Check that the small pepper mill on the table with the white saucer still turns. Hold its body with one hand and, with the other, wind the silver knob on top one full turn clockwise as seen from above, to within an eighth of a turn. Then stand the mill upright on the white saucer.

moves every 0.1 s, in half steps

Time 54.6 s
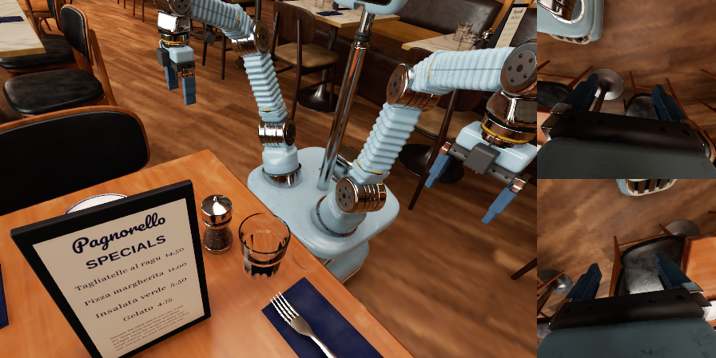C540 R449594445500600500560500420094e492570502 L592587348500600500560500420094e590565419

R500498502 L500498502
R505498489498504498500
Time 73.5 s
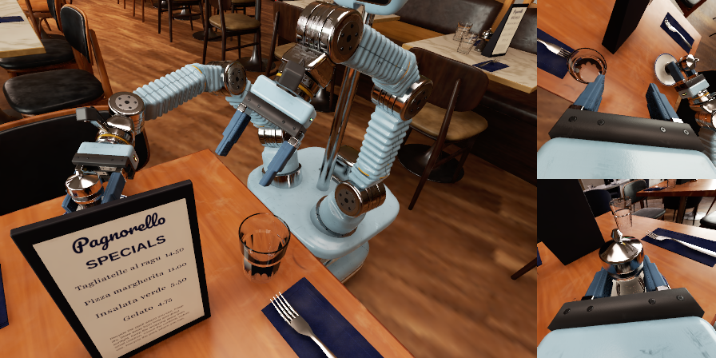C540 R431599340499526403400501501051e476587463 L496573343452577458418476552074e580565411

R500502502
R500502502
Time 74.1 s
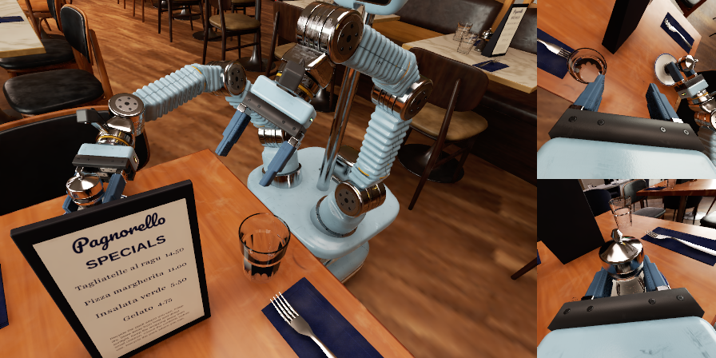C540 R431600341499526403400500501051e476587464 L496573343452577458418476552074e580565411

hold
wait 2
R502496502500500500529
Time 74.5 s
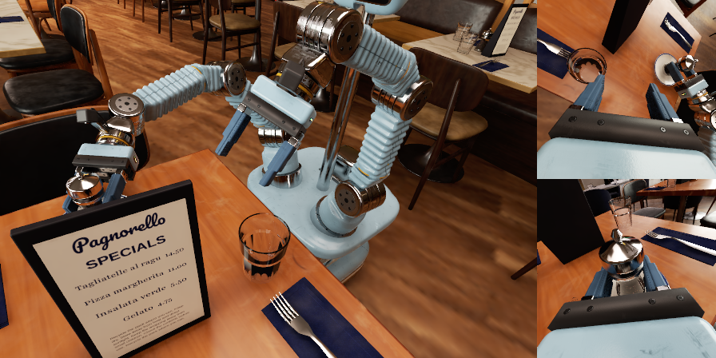C540 R431600341499526403400500501051e476587464 L496573343452577458418476552074e580565411

hold
hold
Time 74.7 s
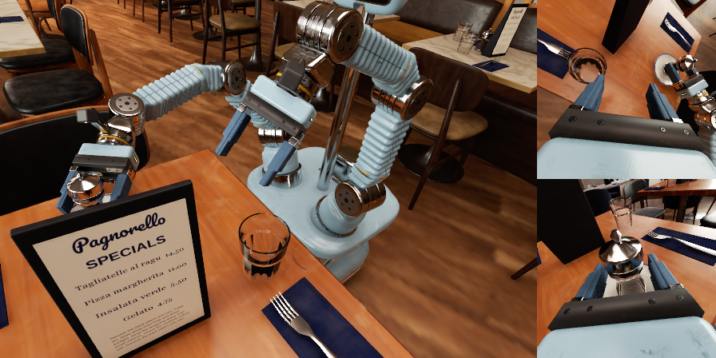C540 R431600341499526403400501501079e476587464 L496573343452577458418476552074e580565411

hold
hold
R502494514
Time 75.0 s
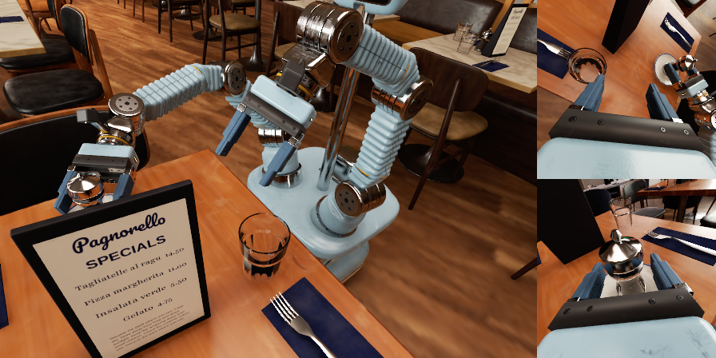C540 R431600341499526403400501501080e476587464 L496573343452577458418476552074e580565411

R502488532
R501478556
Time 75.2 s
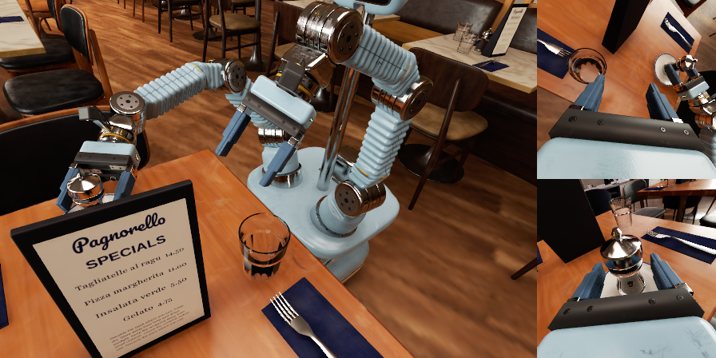C540 R431599343499526403400500501080e476585466 L496573343452577458418476552074e580565411

R501468576
R500460589
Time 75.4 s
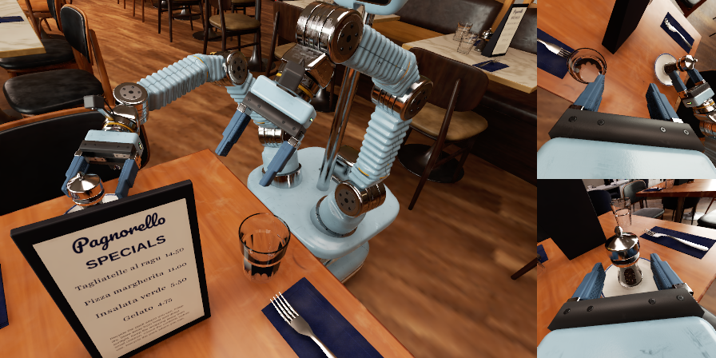C540 R431596351499526403400500501080e477582473 L496573343452577458418476552074e580565411

R501456591
R501458578
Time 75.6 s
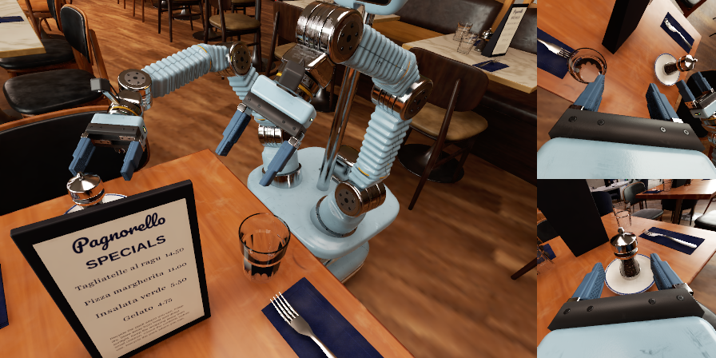C540 R431592360499526403400500501080e479578481 L496573343452577458418476551074e580565411

R501464560
R502476536
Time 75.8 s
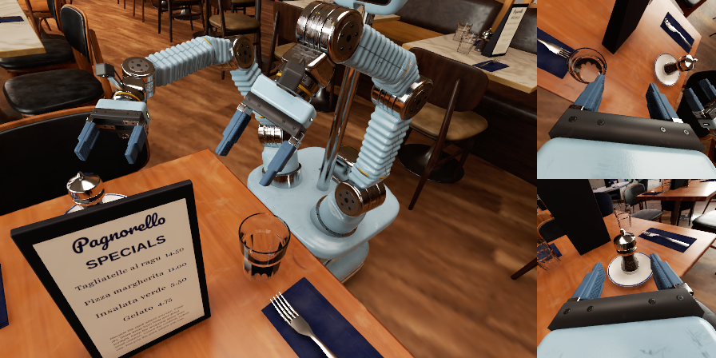C540 R431589367499526403400500501080e481576486 L496573343452577458418476551074e580565411

hold
hold
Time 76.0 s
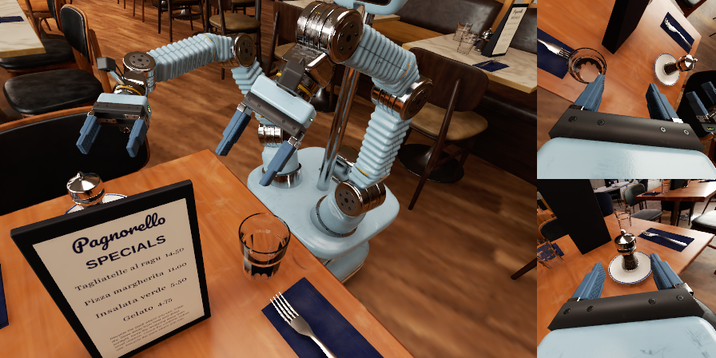C540 R431588368499526403400500501080e482575488 L496573343452577458418476552074e580565411

hold
hold
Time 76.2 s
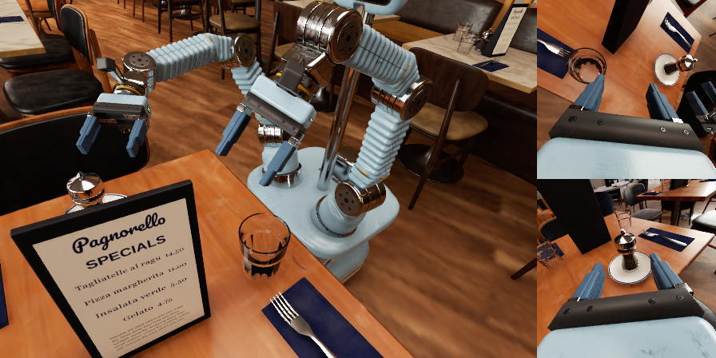C540 R431588368499526403400501501080e482575487 L495573343452577458418476552074e580565411

hold
hold
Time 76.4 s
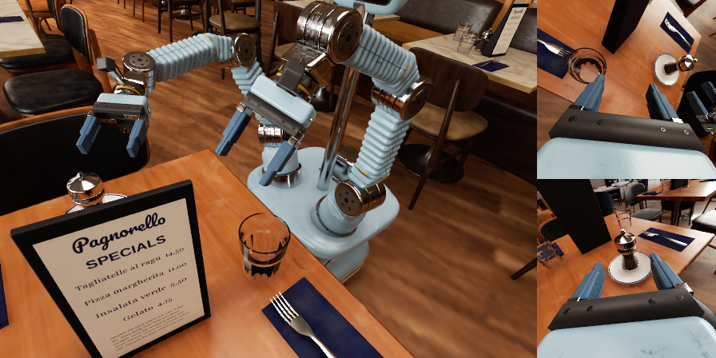C540 R431588368499526403400501501080e482575487 L495573343452577458418476552074e580565411

hold
hold
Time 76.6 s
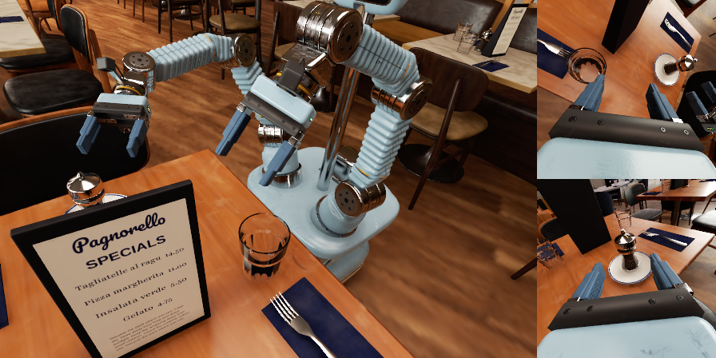C540 R431588368499526403400501501080e482575487 L495573343452577458418476552074e580565411

hold
hold
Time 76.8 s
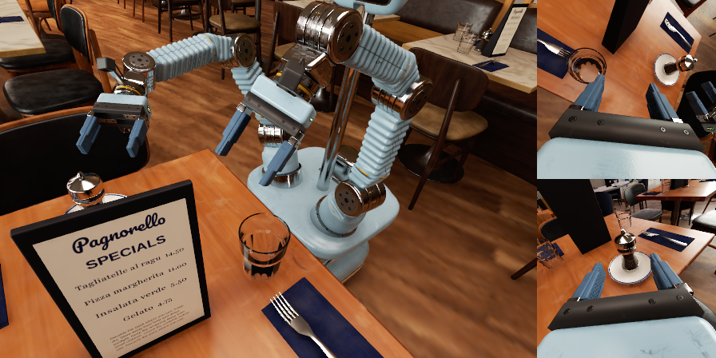C540 R431588368499526403400501501080e482575487 L495573343452577458418476552074e580565411

done
